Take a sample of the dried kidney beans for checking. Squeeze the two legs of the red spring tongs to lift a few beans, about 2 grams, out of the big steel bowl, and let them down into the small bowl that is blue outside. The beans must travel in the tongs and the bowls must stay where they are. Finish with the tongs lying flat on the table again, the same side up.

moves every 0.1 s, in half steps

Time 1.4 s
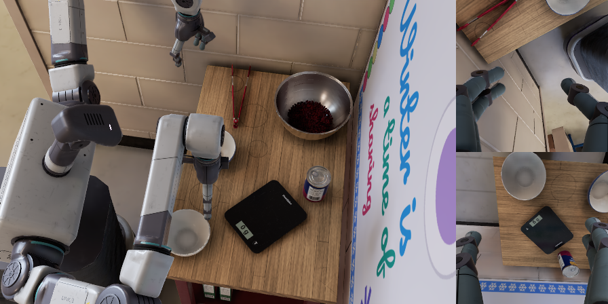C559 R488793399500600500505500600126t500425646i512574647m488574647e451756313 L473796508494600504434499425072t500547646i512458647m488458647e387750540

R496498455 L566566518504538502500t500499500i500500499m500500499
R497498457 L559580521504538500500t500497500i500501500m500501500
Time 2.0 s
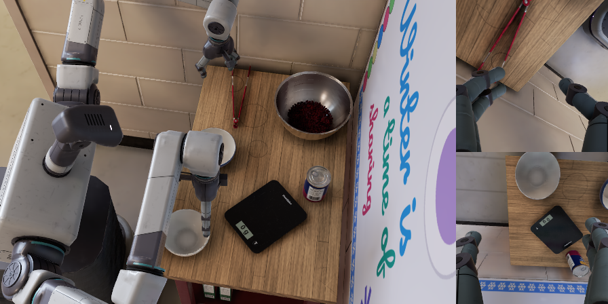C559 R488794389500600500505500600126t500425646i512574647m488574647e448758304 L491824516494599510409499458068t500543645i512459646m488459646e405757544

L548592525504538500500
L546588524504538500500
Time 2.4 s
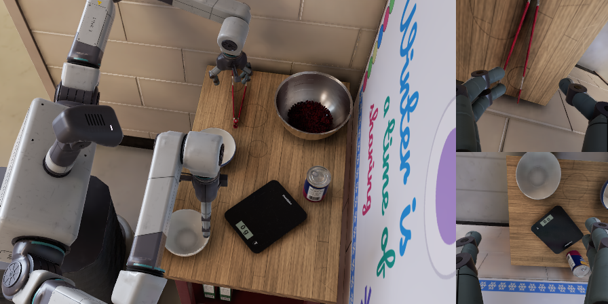C559 R488793389500600500505500600126t500425646i512574647m488574647e448758304 L501843521497599513401500484068t500543645i512458646m488458646e415762544

L529558515503532499500
L519538511503524499500
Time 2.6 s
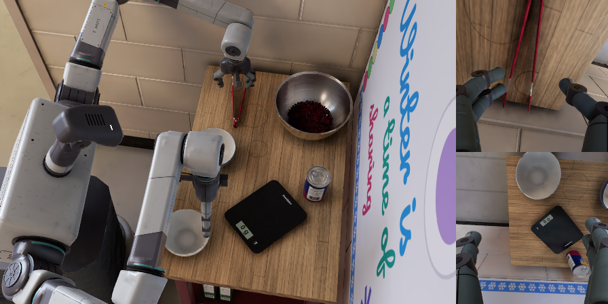C559 R488793389500600500505500600126t500425646i512574647m488574647e448758304 L504849522498599515400499495068t500543645i512458646m488458646e418764544

L511522505503516499500
L504510502
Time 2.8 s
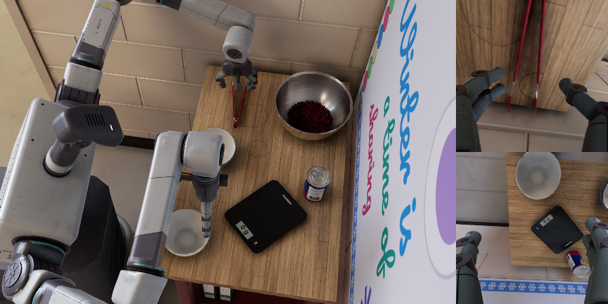C559 R488793389500600500505500600126t500425646i512574647m488574647e448758304 L505851523499599515400499500068t500543645i512458646m488458646e420765544

L500502500501504498500
hold
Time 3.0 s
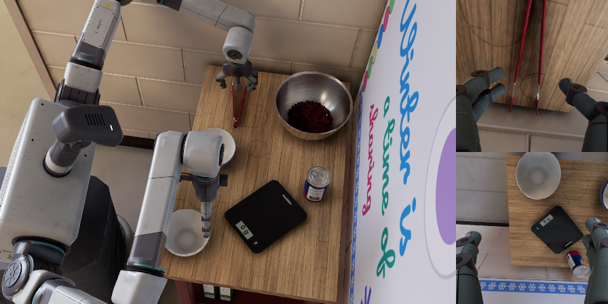C559 R488793389500600500505500600126t500425646i512574647m488574647e448758304 L506851523500599516400500501068t500543645i512458646m488458646e420765544

L498494499500500500500
hold
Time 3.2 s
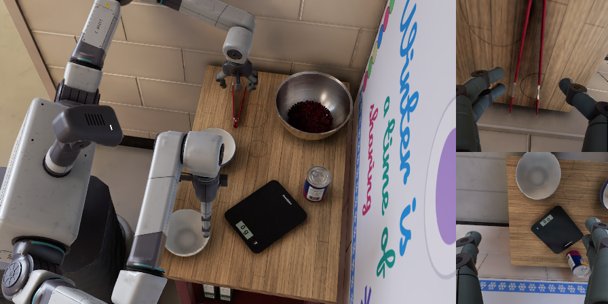C559 R488793389500600500505500600126t500425646i512574647m488574647e448758304 L506851523500599515400500501068t500543645i512458646m488458646e420765544

hold
L496496498
hold
R495496496 L494494498
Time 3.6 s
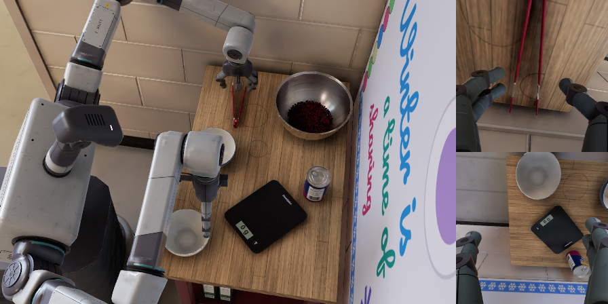C559 R488793389500600500505500600126t500425646i512574647m488574647e448758304 L506851523500599515400500501068t500543645i512458646m488458646e420765544

R495494496 L494492498
hold
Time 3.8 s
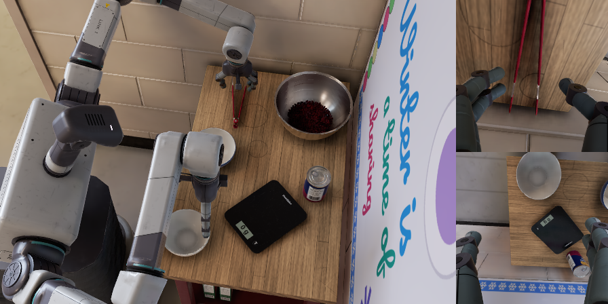C559 R487793389500600500505500600126t500425646i512574647m488574647e448758304 L505851523500599515400500501068t500543645i512458646m488458646e420765544

hold
hold
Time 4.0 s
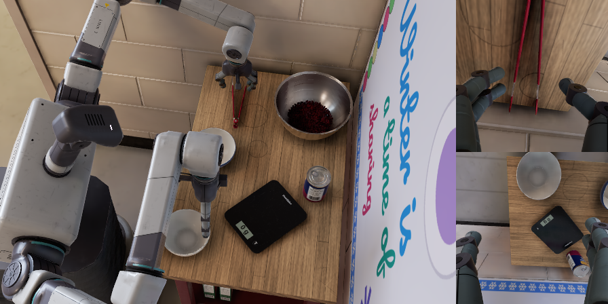C559 R487793389500600500505500600126t500425646i512574647m488574647e448758304 L505851523500599515400500501068t500543645i512458646m488458646e420765544

L499504502500502500500t500496500i500504500m500504500
L499514506t500490500i500510500m500510500
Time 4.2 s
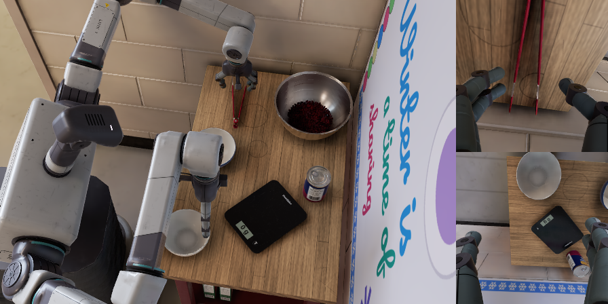C559 R487793389500600500505500600126t500425646i512574647m488574647e448758304 L505851523500599515400500501067t500543645i512459646m488459646e420765544

L502528512498504499500t500488500i500512500m500512500
L503538512498506499500t500488500i500512500m500512500
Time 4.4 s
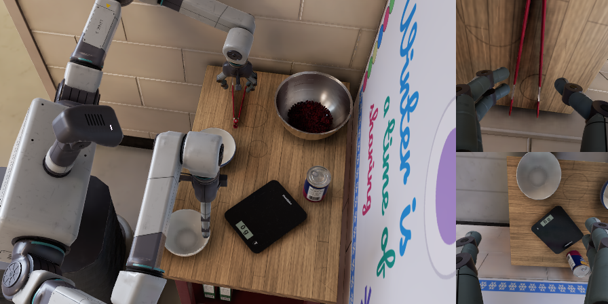C559 R487793389500600500505500600126t500425646i512574647m488574647e448758304 L506854524500599515400500502053t500535646i512466646m488466646e420766545

L504544511498506499500t500488500i500512500m500512500
L503540508t500488500i500512500m500512500
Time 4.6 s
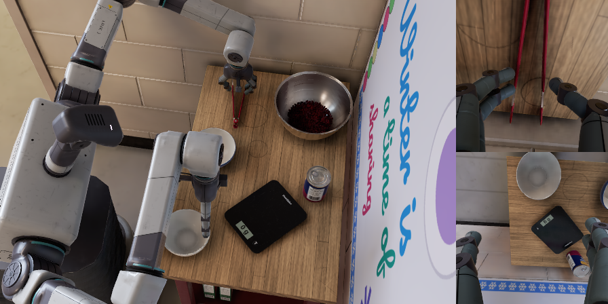C559 R487793389500600500505500600126t500425646i512574647m488574647e448758304 L506859525500599514400500505039t500529646i512473647m488473647e421768545

L498528504t500497500i500502500m500502500
L495526502t500495498i500501499m500501500
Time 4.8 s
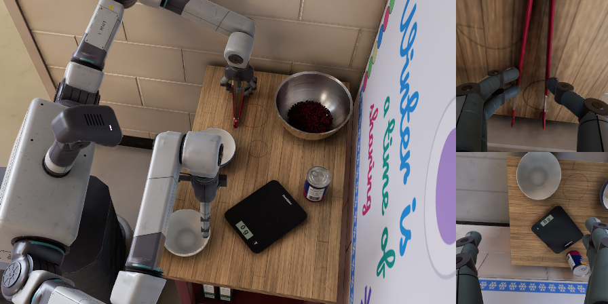C559 R487793388500600500505500600126t500425646i512574647m488574647e447758304 L507860525502599514400501505034t500527646i512476647m488476646e422769545

Li500502499
L495526502
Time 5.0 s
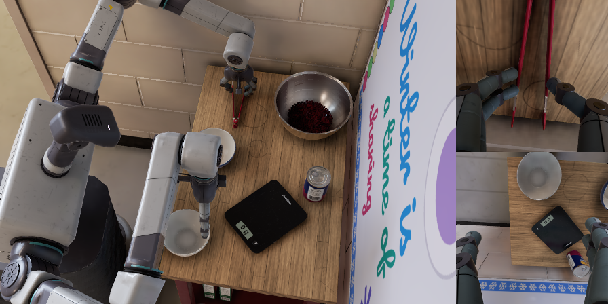C559 R487793388500600500505500600126t500425646i512574647m488574647e448758304 L507861525502599515400501505035t500527645i512475646m488476644e423769545

hold
L492522503
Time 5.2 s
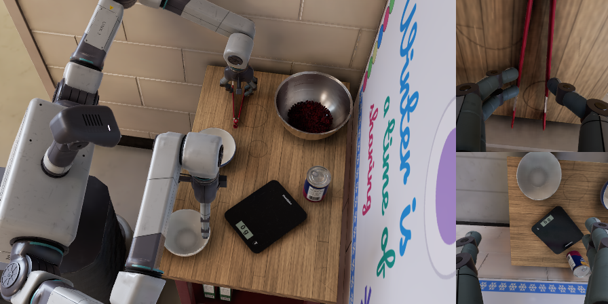C559 R487793388500600500505500600126t500425646i512574647m488574647e448758304 L507861525502599515400501505035t500528645i512475646m488476644e423769545

hold
hold
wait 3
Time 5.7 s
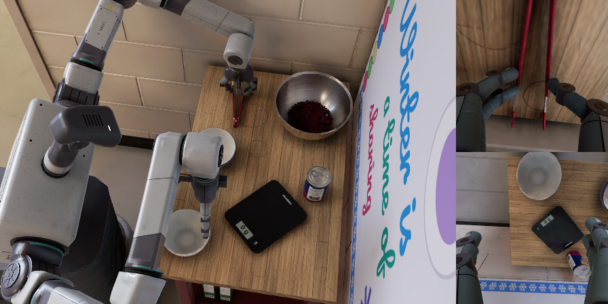C559 R487793388500600500505500600126t500425646i512574647m488574647e448758304 L507861525502599515400501505035t500528645i512475646m488476644e423769545

L492508503t500497500i500501500m500501501
L492496503t500499500i500501500m500501500
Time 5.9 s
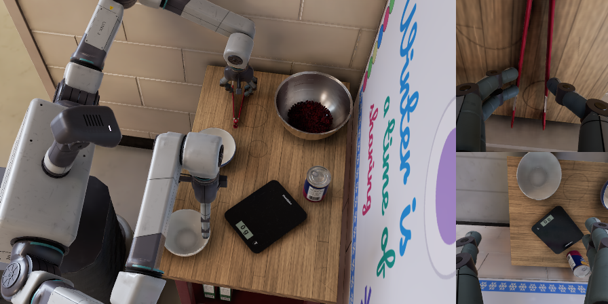C559 R487793388500600500505500600126t500425646i512574647m488574647e448758304 L507861526502599515400501505036t500527645i512475646m488476644e422769545

L495492502t500501500i500499500m500499500
L495492502499496502500t500502500i500499500
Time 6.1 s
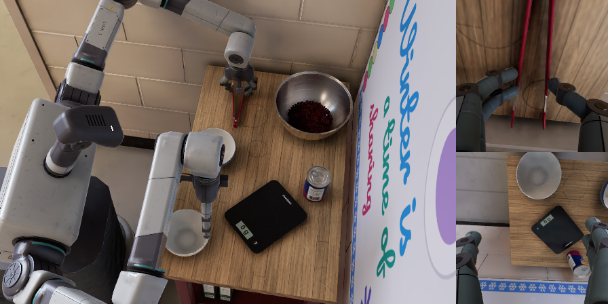C559 R488793389500600500505500600126t500425646i512574647m488574647e448758304 L507861526501599514400500505037t500528645i512474647m488475644e422769545

L494492499t500503500i500498500m500497500
Lt500503500i500497500m500497500
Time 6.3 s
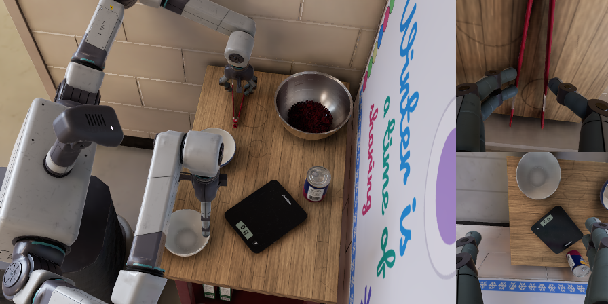C559 R487793389500600500505500600126t500425646i512574647m488574647e448758304 L507860526500599514400500503040t500530645i512473647m488474644e422769545

Lt500508500i500491500m500492501
Lm500492501
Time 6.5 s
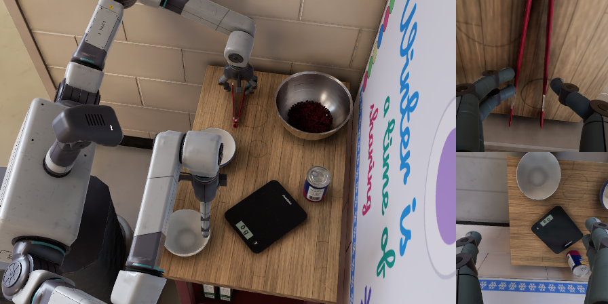C559 R487793389500600500505500600126t500425646i512574647m488574647e448758304 L507860526500599514400500503048t500534645i512469647m488470645e422769545

Li500493500m500493502
L498500499m500495501
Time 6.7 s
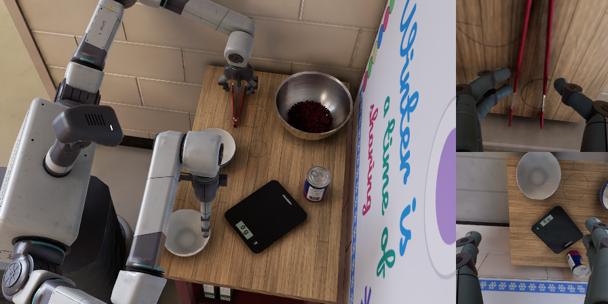C559 R487793389500600500505500600126t500425646i512574647m488574647e448758304 L507860526500599514400500503055t500537645i512465647m488466646e422769545

L498506499
L498514499
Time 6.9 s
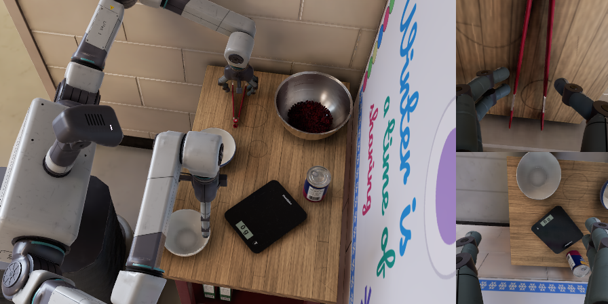C559 R487793389500600500505500600126t500425646i512574647m488574647e447758304 L507861526500599514400500504056t500537645i512464647m488464646e422769545

L496516498
L496514498
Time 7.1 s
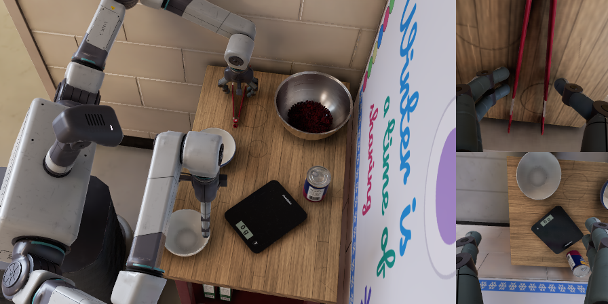C559 R487793389500600500505500600126t500425646i512574647m488574647e447758304 L507863526500599514400500504056t500537645i512464647m488464646e423769545

hold
L498502499
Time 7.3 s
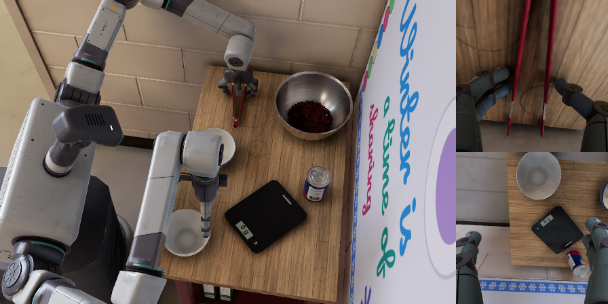C559 R487793389500600500505500600126t500425646i512574647m488574647e448758304 L507864526500599514400500504056t500537645i512464647m488464646e423770545

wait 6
Li500499500
hold
hold
Lt500495500i500505500m500505500
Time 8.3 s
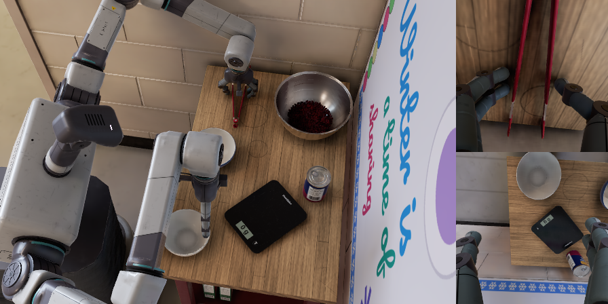C559 R487793389500600500505500600126t500425646i512574647m488574647e448758304 L507864526500599514400500504056t500537645i512464646m488464646e423770545

L497496501t500489500i500511500m500511500
Lt500489500i500512500m500512500
